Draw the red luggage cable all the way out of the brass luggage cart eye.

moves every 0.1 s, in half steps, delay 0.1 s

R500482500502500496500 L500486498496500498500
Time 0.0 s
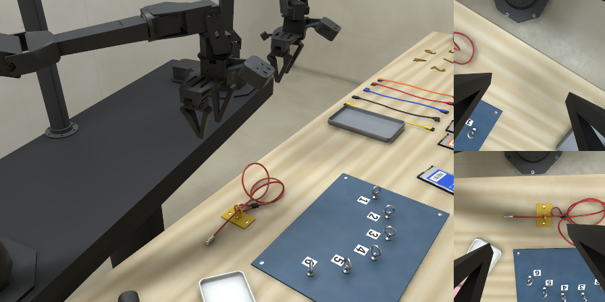C532 R491601428499600499547501588066 L533604497499600501547499588066

R492482492 L496488488494508498500
R482482480 L489490470492518498497
R463482461 L481494442490536496500
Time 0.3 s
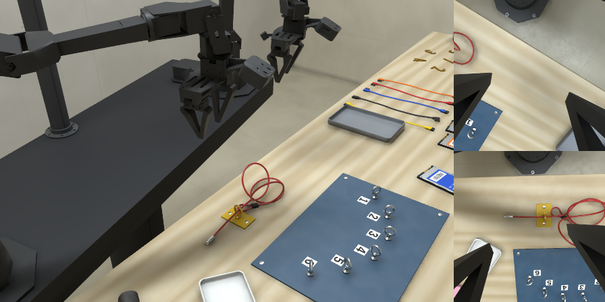C532 R491601428499600499547501588066 L533604497499600501547499588066

R447470439 L471500414486554496497
R435462425 L462504393484566496500
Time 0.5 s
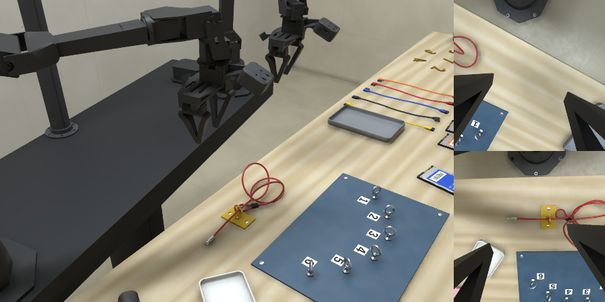C532 R489603426496600498546503589066 L532604494500600500553500585063

R429464417 L456506381484572496500
R429468421 L454506377484574496500
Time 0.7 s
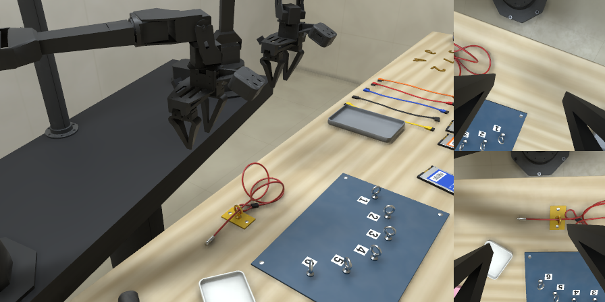C532 R484603421497600499546503589066 L530605487500600497567502574060

R435472427 L454508375482576496495
R445474439 L454508375482576496500
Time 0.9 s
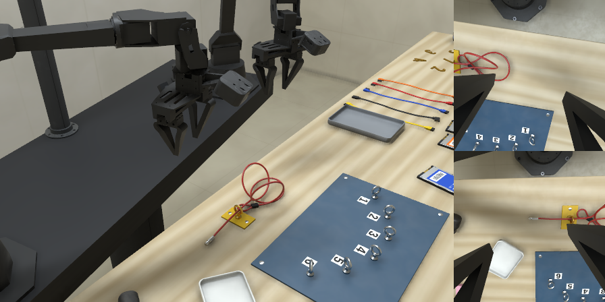C532 R479602415497600499546503589066 L526606478500600494580504559060

R457476451 L452508377482576496500
R469476467 L452508379482576498500
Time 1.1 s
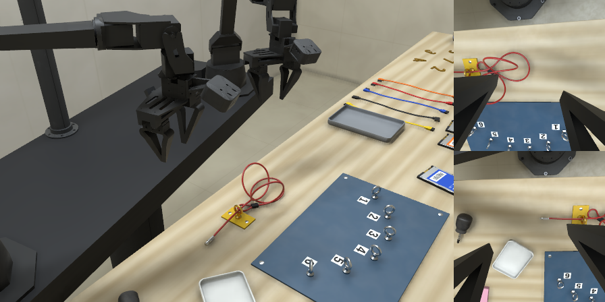C532 R475602410497600499546502589066 L523608469499600490591505541055

L452512383484576498495
R490478490 L454518387484574498500
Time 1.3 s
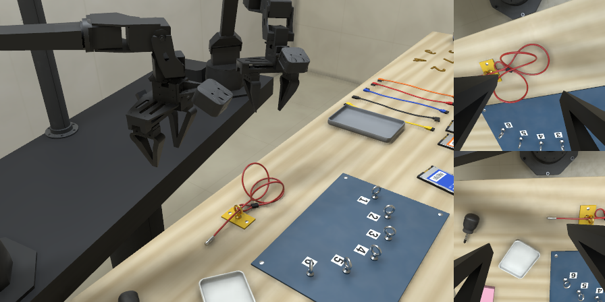C532 R472602407497600499546502589066 L520609460498599486598505521055

L454526389484574496500
L456540399484574498500
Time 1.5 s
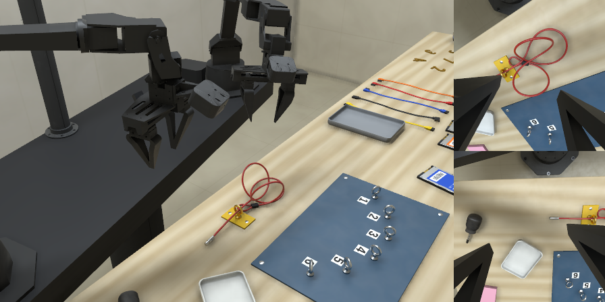C532 R471602406497600499547502588066 L517612451495599484600505500050

L459556415484576498497
L465566437484570498500
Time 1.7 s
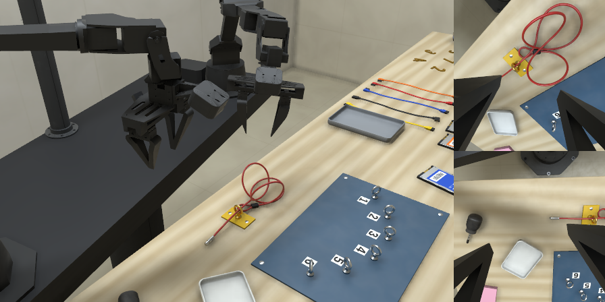C532 R471602406497600499547502588066 L513615443492598482598504480050

L471570456486562498500
L479558468486550498500
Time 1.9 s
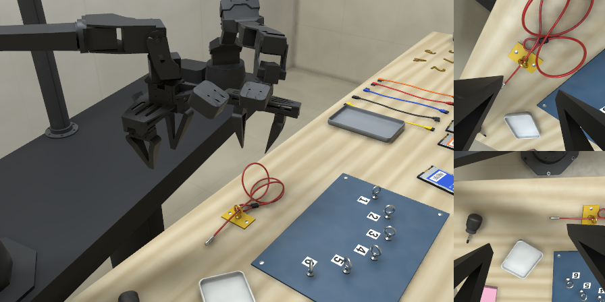C532 R471602406497600499547502588066 L511621438489598481591503460047

L484542476488540498500
L488528486492526500500
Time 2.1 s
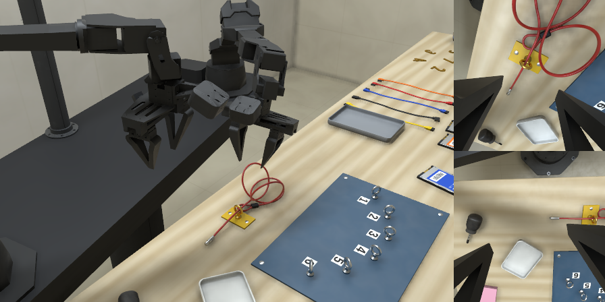C532 R471602406497600499547502588066 L509627435486597480584501446047

L490512492494516500500
hold
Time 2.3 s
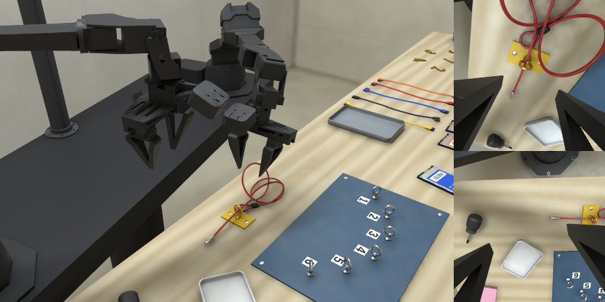C532 R471602406497600499547502588066 L508631434485597480579499439047

hold
L494490496496502500474
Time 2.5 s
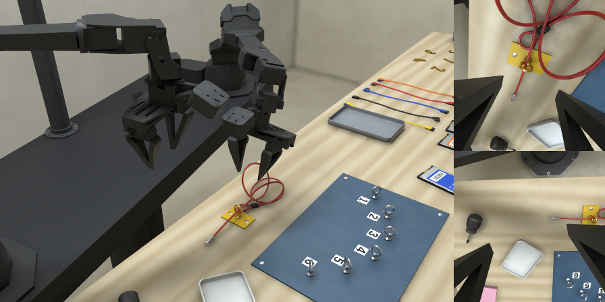C532 R471602406497600499547502588066 L508632434485597480577499437047

L490496494
L486508492496504500500
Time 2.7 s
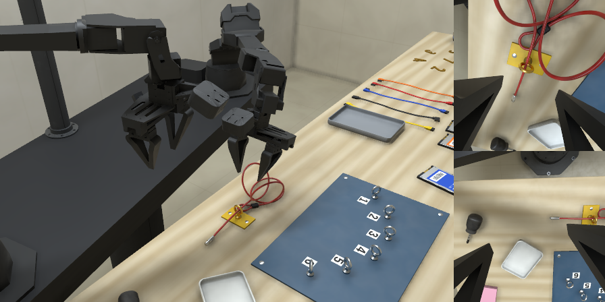C532 R471602406497600499547502588066 L508633434484597480577499436041

L482526490496506500500
L480546490496508500500
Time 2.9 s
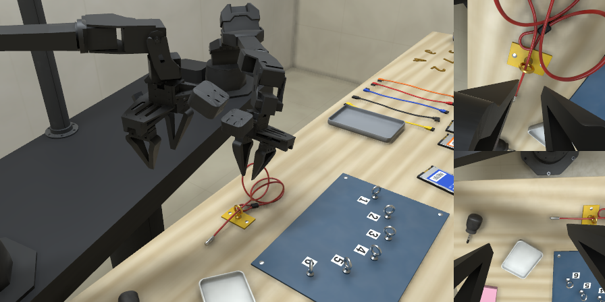C532 R471602406497600499547502588066 L508634434484597479577499436021

L482558492496510498500
L486562492496510498500
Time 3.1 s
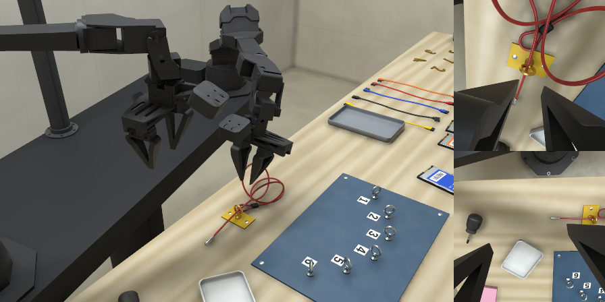C532 R471602406497600499547502588066 L506637433484597480576498435021

L490558494496508498500
L494550494496508498500
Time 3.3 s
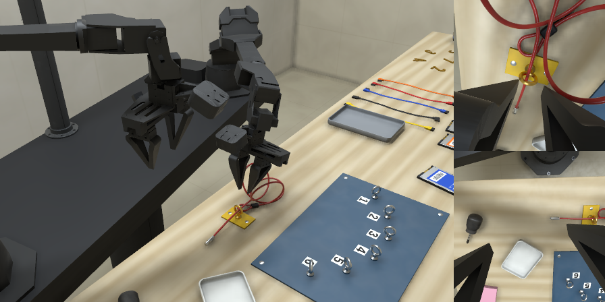C532 R471602406497600499547502588066 L505643433484597480574498433021

L496538494496506500500
L496526494496504500479
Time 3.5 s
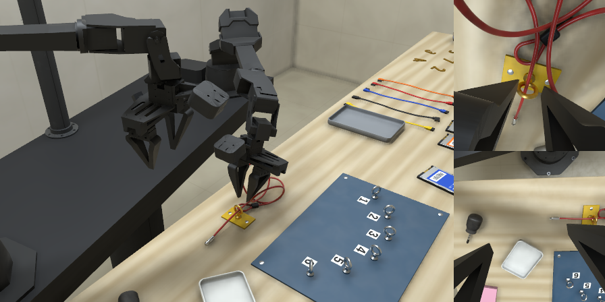C532 R471602406497600499547502588066 L505648433485597480573497431021

L496512496498492502500
L498500496500484504500
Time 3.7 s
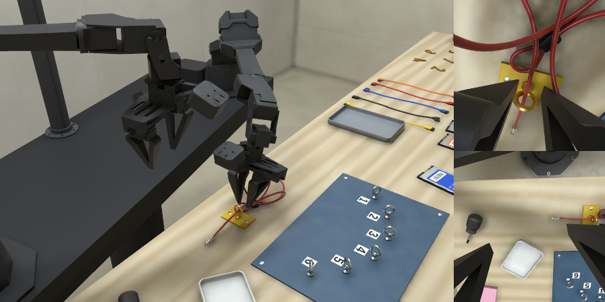C532 R471602406497600499547502588066 L505651433484597480571497430015

L498494496500482504500
hold
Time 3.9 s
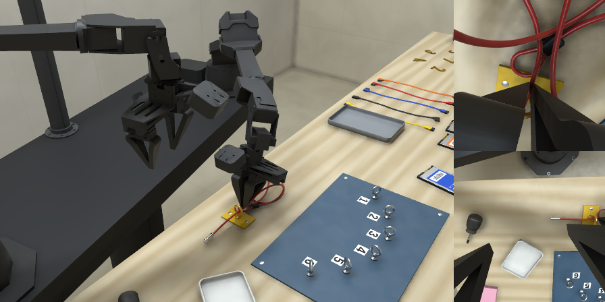C532 R471602406497600499547502588066 L505652432484597479574498433002

hold
hold
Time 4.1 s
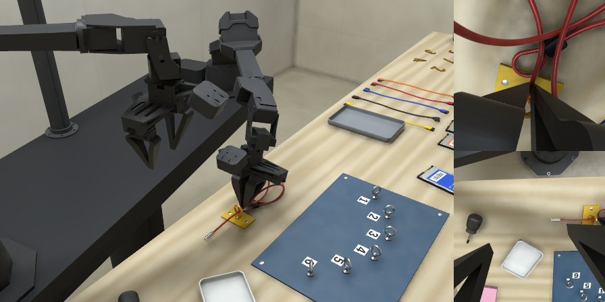C532 R471602406497600499547502588066 L505652432484597479577499436002

hold
L506482504
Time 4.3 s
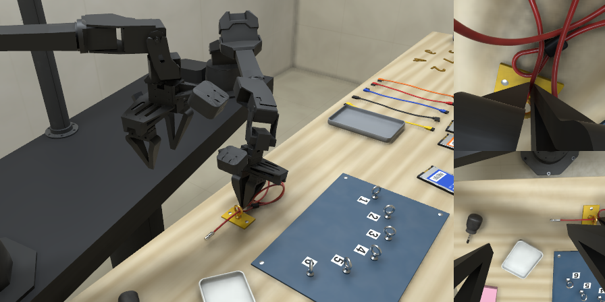C532 R471602406497600499547502588066 L505652432484597479577499436002

L516472514
L535458529
